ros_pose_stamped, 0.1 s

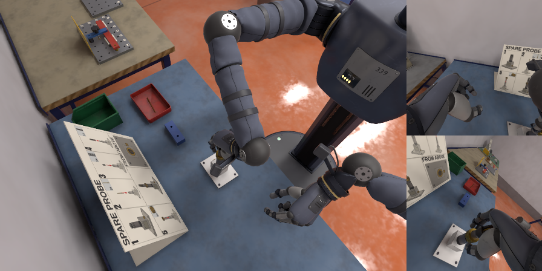R 510 -147 962, 0 0 -100, -13 -99 0, 36, tips 14 21 124, 24 72 125, 6 72 125, -10 42 60, -22 40 54. L 535 68 1054, 24 -56 -79, -92 -40 0, 13, tips 15 -27 124, 15 -67 126, 7 -43 74, -10 -40 66, -21 -39 60. Base. Camera 768 80 1723, -30 -37 -88, -76 65 -1
right_pose: {position: {x: 0.5097, y: -0.1473, z: 0.9617}, orientation: {x: 0.998, y: -0.066, z: 0.000, w: 0.000}}
right_gripper: {position: 0.0360}
right_thumb: {thumb_x: 0.0142, thumb_y: 0.0210, thumb_z: 0.1240}
right_index: {index_x: 0.0238, index_y: 0.0719, index_z: 0.1250}
right_middle: {middle_x: 0.0057, middle_y: 0.0721, middle_z: 0.1252}
right_ring: {ring_x: -0.0100, ring_y: 0.0421, ring_z: 0.0595}
right_little: {little_x: -0.0219, little_y: 0.0400, little_z: 0.0538}
left_pose: {position: {x: 0.5351, y: 0.0675, z: 1.0539}, orientation: {x: 0.792, y: -0.518, z: 0.271, w: 0.179}}
left_gripper: {position: 0.0130}
left_thumb: {thumb_x: 0.0152, thumb_y: -0.0270, thumb_z: 0.1243}
left_index: {index_x: 0.0155, index_y: -0.0668, index_z: 0.1259}
left_middle: {middle_x: 0.0066, middle_y: -0.0432, middle_z: 0.0744}
left_ring: {ring_x: -0.0098, ring_y: -0.0400, ring_z: 0.0663}
left_little: {little_x: -0.0211, little_y: -0.0389, little_z: 0.0598}
base: {forward: 0.0000, left: 0.0000, turn_left: 0.000}

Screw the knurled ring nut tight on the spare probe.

right_pose: {position: {x: 0.5090, y: -0.1477, z: 0.9616}, orientation: {x: 0.990, y: 0.143, z: 0.000, w: 0.000}}
right_gripper: {position: 0.0364}
right_thumb: {thumb_x: 0.0144, thumb_y: 0.0207, thumb_z: 0.1240}
right_index: {index_x: 0.0237, index_y: 0.0724, index_z: 0.1249}
right_middle: {middle_x: 0.0067, middle_y: 0.0731, middle_z: 0.1252}
right_ring: {ring_x: -0.0099, ring_y: 0.0400, ring_z: 0.0650}
right_little: {little_x: -0.0217, little_y: 0.0391, little_z: 0.0565}
left_pose: {position: {x: 0.5348, y: 0.0674, z: 1.0540}, orientation: {x: 0.792, y: -0.518, z: 0.271, w: 0.179}}
left_gripper: {position: 0.0132}
left_thumb: {thumb_x: 0.0146, thumb_y: -0.0276, thumb_z: 0.1243}
left_index: {index_x: 0.0153, index_y: -0.0666, index_z: 0.1259}
left_middle: {middle_x: 0.0066, middle_y: -0.0432, middle_z: 0.0745}
left_ring: {ring_x: -0.0099, ring_y: -0.0401, ring_z: 0.0656}
left_little: {little_x: -0.0208, little_y: -0.0388, little_z: 0.0598}
base: {forward: 0.0001, left: 0.0000, turn_left: 0.000}
